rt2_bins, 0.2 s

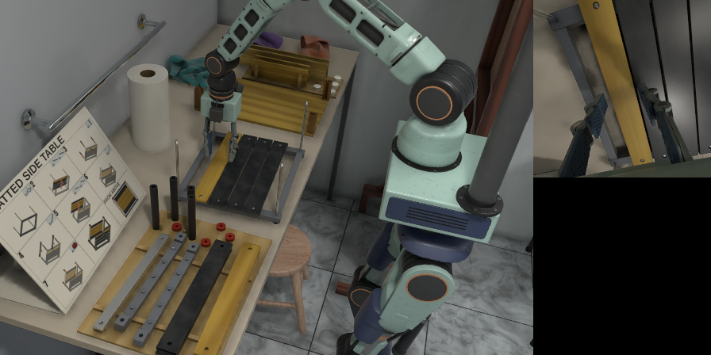R 550 -164 62, 0 0 -100, -100 -1 0, 54. Camera 135 1094 1049, 17 -76 -63, -96 -27 7

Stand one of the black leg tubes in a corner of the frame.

0 128 130 153 128 128 128 155
